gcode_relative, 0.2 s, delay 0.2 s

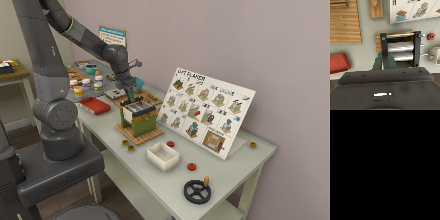R 386 -5 1017, 26 0 -97, 0 -100 0, 15. Base. Camera -84 -776 1431, 59 66 -47, 76 -66 2

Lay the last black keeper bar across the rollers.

G91 G1 X-0.1 Y0.0 Z-3.7 A0.0 B0.0 C0.0 S0.8
